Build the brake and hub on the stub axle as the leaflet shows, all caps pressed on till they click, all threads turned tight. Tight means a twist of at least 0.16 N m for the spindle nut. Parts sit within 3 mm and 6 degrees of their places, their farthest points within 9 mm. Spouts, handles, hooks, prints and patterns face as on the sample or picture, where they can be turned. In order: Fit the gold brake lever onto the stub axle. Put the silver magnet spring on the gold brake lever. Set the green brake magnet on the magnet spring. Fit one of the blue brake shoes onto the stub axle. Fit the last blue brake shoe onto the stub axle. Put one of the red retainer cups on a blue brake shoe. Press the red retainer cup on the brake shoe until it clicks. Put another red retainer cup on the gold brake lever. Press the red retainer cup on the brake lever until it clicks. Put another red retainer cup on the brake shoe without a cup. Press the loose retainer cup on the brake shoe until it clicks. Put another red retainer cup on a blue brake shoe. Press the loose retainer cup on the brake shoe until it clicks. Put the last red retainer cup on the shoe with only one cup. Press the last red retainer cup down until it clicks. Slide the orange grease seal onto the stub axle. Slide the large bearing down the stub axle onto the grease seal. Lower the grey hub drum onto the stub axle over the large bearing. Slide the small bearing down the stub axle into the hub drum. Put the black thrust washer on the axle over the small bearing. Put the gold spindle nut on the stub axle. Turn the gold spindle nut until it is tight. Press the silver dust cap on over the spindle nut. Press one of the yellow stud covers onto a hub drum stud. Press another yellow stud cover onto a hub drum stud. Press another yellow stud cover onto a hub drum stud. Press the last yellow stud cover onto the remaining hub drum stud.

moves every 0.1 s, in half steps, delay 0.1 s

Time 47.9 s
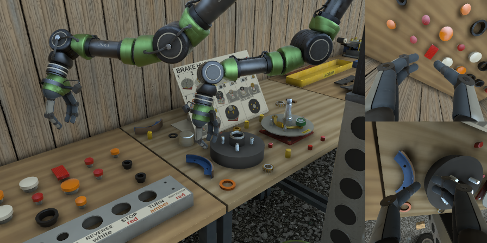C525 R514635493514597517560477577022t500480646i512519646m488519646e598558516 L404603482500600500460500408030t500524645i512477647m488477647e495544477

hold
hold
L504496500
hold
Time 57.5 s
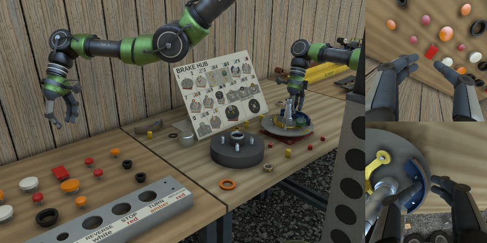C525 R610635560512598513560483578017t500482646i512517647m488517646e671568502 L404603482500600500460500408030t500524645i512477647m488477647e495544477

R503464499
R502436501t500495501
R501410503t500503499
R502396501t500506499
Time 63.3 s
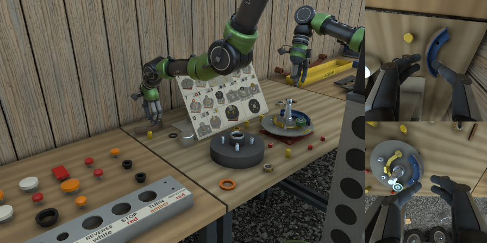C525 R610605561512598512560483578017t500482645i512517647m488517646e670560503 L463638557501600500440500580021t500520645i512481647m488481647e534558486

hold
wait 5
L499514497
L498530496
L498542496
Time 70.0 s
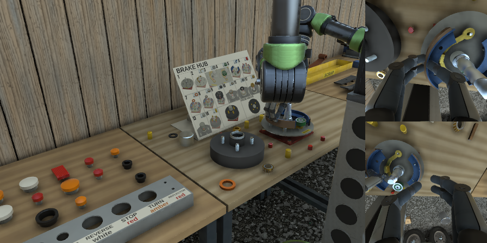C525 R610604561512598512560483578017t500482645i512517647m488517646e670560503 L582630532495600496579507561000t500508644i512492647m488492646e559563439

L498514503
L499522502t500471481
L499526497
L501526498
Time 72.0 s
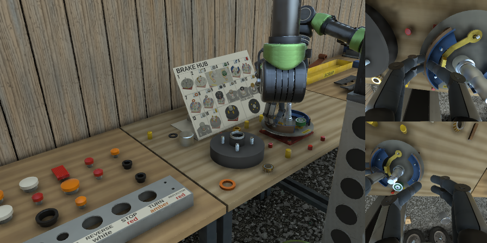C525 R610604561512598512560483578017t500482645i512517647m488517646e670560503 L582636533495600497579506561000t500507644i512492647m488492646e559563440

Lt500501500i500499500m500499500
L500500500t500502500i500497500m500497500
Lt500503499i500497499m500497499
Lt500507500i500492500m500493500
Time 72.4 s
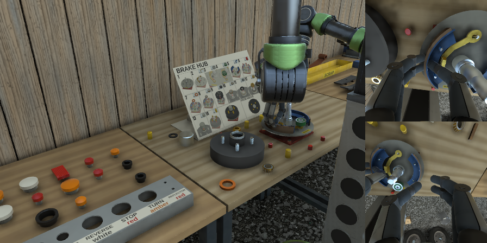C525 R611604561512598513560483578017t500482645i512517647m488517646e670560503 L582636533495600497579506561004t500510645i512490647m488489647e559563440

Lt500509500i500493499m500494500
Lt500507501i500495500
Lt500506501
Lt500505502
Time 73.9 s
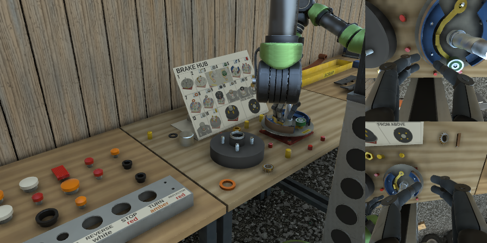C525 R603592578506599513582488556017t500482645i512517647m488517646e659564512 L594628524496600499591504542025t500522646i512480647m488479647e554562435

R494424605490596513500 L598556421500550493500
R516428585487604513500 L588564430501544494500
R539448552490602513500 L567562445500534496500
R552470523490594513500 L545552462500524496500
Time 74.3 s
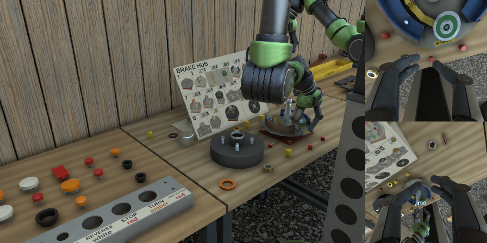C525 R603582592504600505599495514017t500482645i512517647m488517646e652565521 L607636514498600499598502520025t500522645i512480647m488479647e549562437

R548498502495570509500 L525536478
R535518493497546505500
R520522491
hold
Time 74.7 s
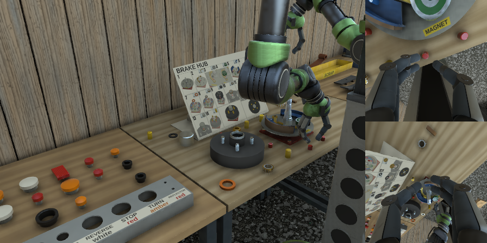C525 R610582593500600500597500477017t500482645i512517647m488517646e653565517 L611641510500600500599500513025t500522645i512480647m488479647e548562439

hold
hold
hold
hold
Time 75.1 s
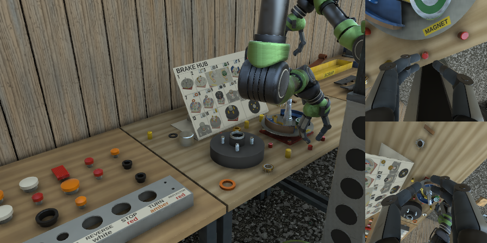C525 R610583593500600500597500475017t500482645i512517647m488517646e653565515 L611641510500600499599500513025t500522645i512480647m488479647e548562439

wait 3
R498500499
hold
hold
R499498497
hold
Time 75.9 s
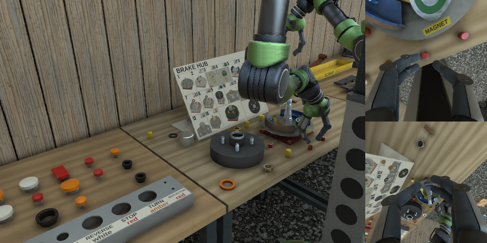C525 R610583593500600500597500475017t500482645i512517647m488517646e653565515 L611641510500600499599500513025t500522645i512480647m488479647e548562439

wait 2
L499514497
L499530497
L499542497
L501544498
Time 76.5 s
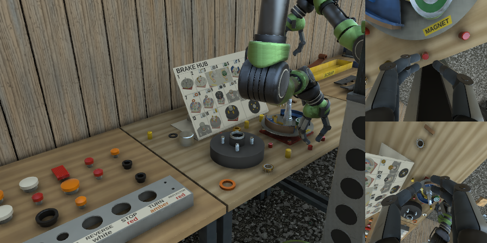C525 R610583592500600500597500475017t500482645i512517647m488517646e653565515 L611644510500600499599500513025t500522645i512480647m488479647e548563440

L501532498
hold
hold
Lt500496500i500505500m500504500
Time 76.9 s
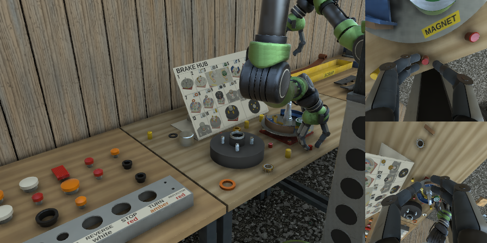C525 R610583592500600500597500475017t500482645i512517647m488517646e653565515 L611649510500600499599500513025t500522645i512480647m488479647e549563441

Lt500495500m500505500
Lt500495500i500506500m500505500
L500500500t500495500i500506500m500505500
Lt500495500i500506500m500505500
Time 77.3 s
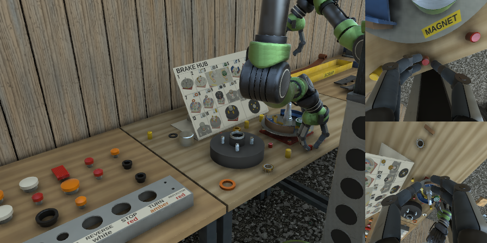C525 R610583592500600500597500475017t500482645i512517647m488517646e653565515 L611649510500600499599500513015t500517645i512485647m488484647e549563441

Lt500495500i500506500m500505500
Lt500501500i500501499m500505500
Lm500505500
Lm500505500
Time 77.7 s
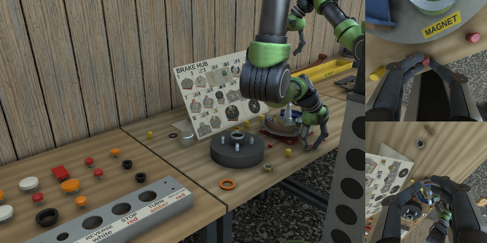C525 R610583592500600500597500475017t500482645i512517647m488517646e653565515 L611649510500600499599500513009t500515646i512487648m488489647e549563441

Lm500505500
Lt500496499i500503499m500501499
Lt500493497i500505498m500502498
Lt500495498i500504499m500500499
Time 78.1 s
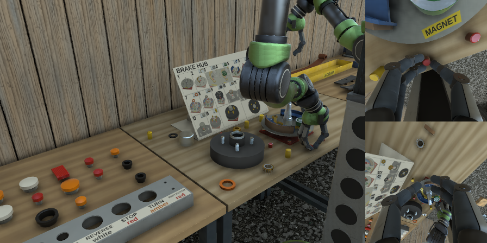C525 R610583592500600500597500475017t500482645i512517647m488517646e653565515 L611649510500600499599500513008t500516646i512487647m488494647e549563441

Lt500497499
Li500505499m500501500
Lt500496499i500507498
hold
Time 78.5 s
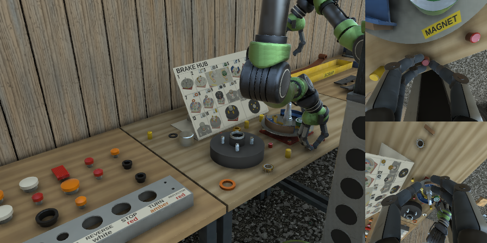C525 R610583592500600500597500475017t500482645i512517647m488517646e653565515 L611649510500600499599500513006t500514645i512487647m488494646e549563441

Lm500502499
Lt500495498
L501496498i500507497
L501482498
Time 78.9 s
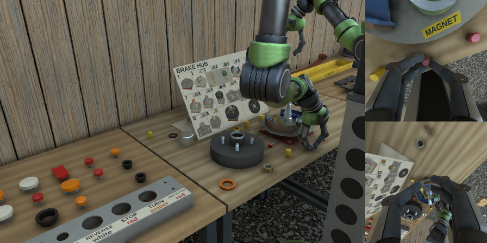C525 R610583592500600500597500475017t500482645i512517647m488517646e653565515 L611649510500600499599500513004t500513645i512488647m488495645e549563441

L501462503502504501500
L503434518502516501500
L505410538502532501500
L507390561502550501500
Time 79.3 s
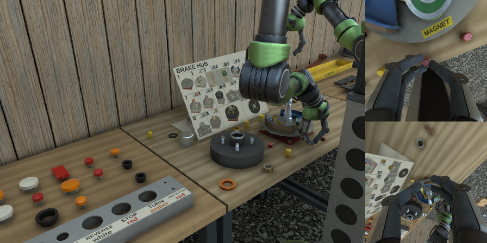C525 R610583592500600500597500475017t500482645i512517647m488517646e653565515 L611641512500600500600500506004t500513645i512488647m488495645e550563440

L507382580503564502500
L510382595503576502500t500494498i500509497m500502499
L512392606504584505500m500503499
L513414616504594505500
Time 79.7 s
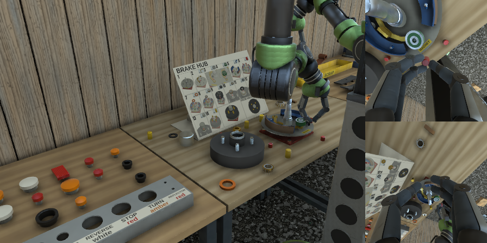C525 R610583592500600500597500475017t500482645i512517647m488517646e653565515 L613623526499600503595501470004t500513645i512488647m488496645e558565452

L513446621503596507500i500509496
L511504605503584507500
L507556580501566506500
L505580545501542503500
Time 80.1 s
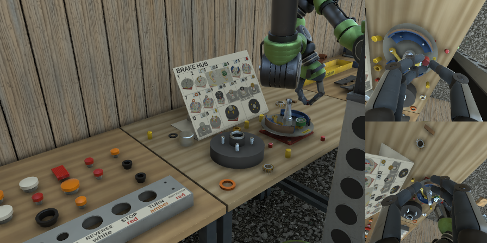C525 R610583593500600500597500475017t500482645i512517647m488517646e653565515 L614620543498600505571505430003t500513645i512488647m488497645e568565473

L503576523
L500550507
hold
L499510497
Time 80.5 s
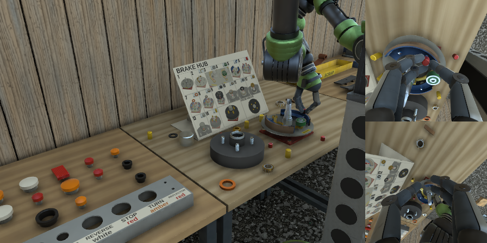C525 R610583593500600500597500475017t500482645i512517647m488517646e653565515 L614630546498600505564505424003t500513645i512488647m488497645e570564478

hold
hold
hold
L499502497501502498500
L499506494500502496500
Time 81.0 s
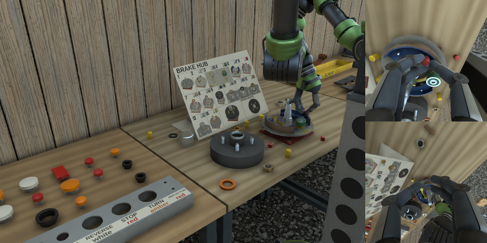C525 R610583593500600500597500475017t500482645i512517647m488517646e653565515 L614630546498600505564505424003t500513645i512488647m488497645e570564478

L499514494
L499522494
L499522497
L499518497
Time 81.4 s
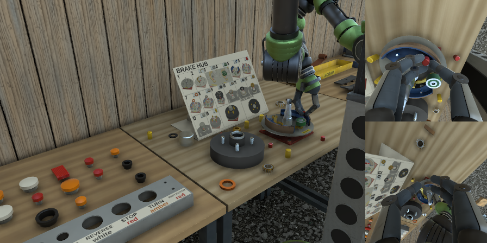C525 R610583593500600500597500475017t500482645i512517647m488517646e653565515 L614633546500600505564504423003t500513645i512488647m488497645e569564478

L501510498t500495499m500499500
Lt500497499
hold
Lt500496499m500501500
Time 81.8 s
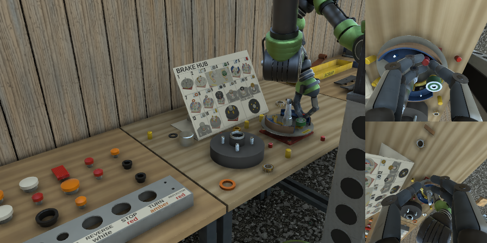C525 R610583593500600500597500475017t500482645i512517647m488517646e653565515 L614634546500600506564504423003t500513645i512488647m488496645e570564478

Lt500495499i500510496m500502499
hold
Lt500496499i500508497
Lt500499499i500503499m500501500
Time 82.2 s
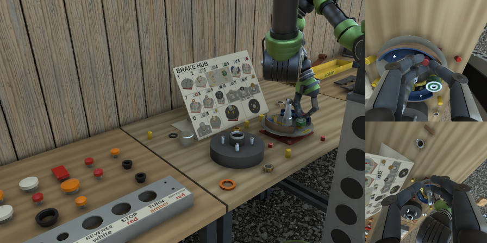C525 R610583593500600500597500475017t500482645i512517647m488517646e653565515 L614634546500600505564504423003t500512645i512488647m488496645e570564478

Lt500501500i500499500m500499501
Lt500503500i500498500m500497500
Lt500504500i500497499m500496500
hold
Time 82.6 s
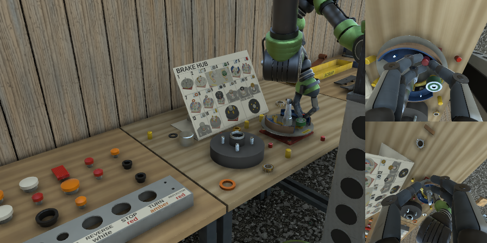C525 R610583593500600500597500475017t500482645i512517647m488517646e653565515 L614635546500600505564504423006t500513644i512485647m488494645e570564478

Lt500504501i500499500
Lt500505501
Lt500505502
Lt500506502
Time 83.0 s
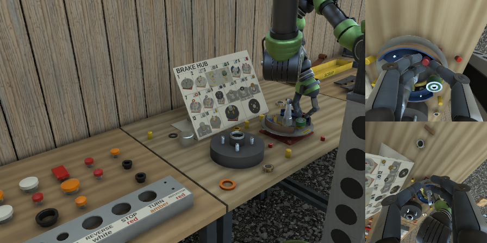C525 R610583593500600500597500475017t500482645i512517647m488517646e653565515 L614635546500600506564504423008t500514643i512484647m488492645e570564478

Lt500506502
Lt500507502
hold
Lt500507502
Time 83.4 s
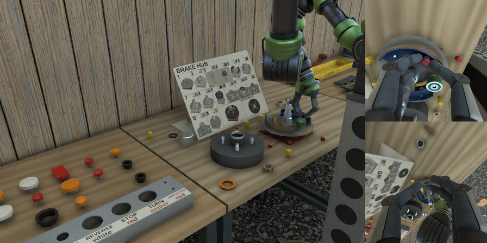C525 R610583593500600500597500475017t500482645i512517647m488517646e653565515 L614634546500600506564504423009t500514644i512484647m488492645e570564478

Lt500508503
hold
Lt500508503
L503488495t500508502
L504476498t500509502
